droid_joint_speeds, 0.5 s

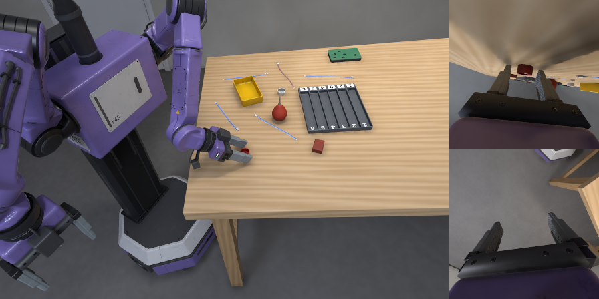R joints 159 -14 -45 95 54 -95 -17, 438 -423 233, 0 0 -100, 0 100 0, 94. L joints 134 -8 43 109 -64 -90 172, 492 92 21, 58 55 -60, -69 72 0, 52. Torso joints 652. Base. Camera 842 -420 719, -43 52 -74, 84 53 -12

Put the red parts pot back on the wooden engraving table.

[0.00, 0.00, 0.00, 0.00, 0.00, 0.00, 0.00, 0.00, 0.30, 0.06, 0.25, 0.06, 0.36, -0.20, -0.11, 0.11, 0.001, 0.000, 0.000, 0.000]
